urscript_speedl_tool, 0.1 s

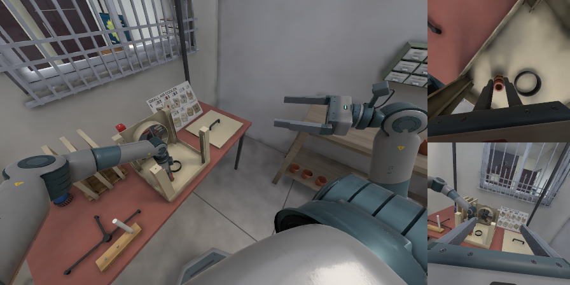R 233 268 408, -84 23 50, 49 -9 87, 128. L -253 729 430, 0 100 0, -22 0 97, 31. Base. Camera 774, 0 72 69, 100 0 0

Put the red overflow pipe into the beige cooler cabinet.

speedl(in_tool([0.000, 0.000, 0.000, 0.00, 0.00, 0.00]), a=5) # right
rq_move(0) # right
speedl(in_tool([-0.001, -0.001, 0.025, 0.00, 0.00, 0.00]), a=5) # left
rq_move(214) # left
set_base([0.000, 0.000, 0.00])
